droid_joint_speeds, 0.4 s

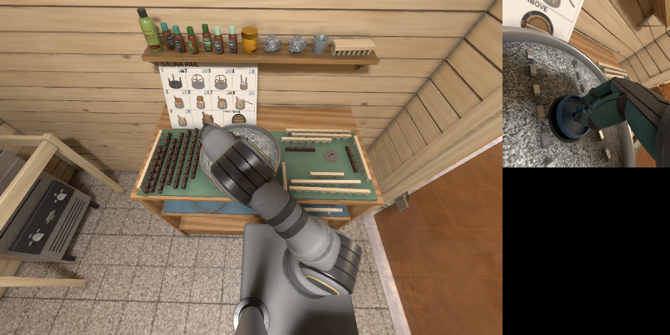R joints -63 47 -29 89 -21 52 107, 480 221 79, 0 -1 -100, 61 -79 1, 1, tips 13 32 104, 20 46 105, 6 47 105. Torso joints 522. Base. Head 2 58. Camera 8 162 719, 53 2 -85, 3 -100 0

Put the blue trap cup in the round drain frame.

[0.00, 0.08, 0.01, -0.11, -0.01, 0.11, -0.02, 1.00, 0.000, 0.000, 0.000, 0.000, 0.000, 0.000, -0.002, -0.004, -0.001, 0.000, 0.000, 0.000, 0.000, 0.00, 0.00]
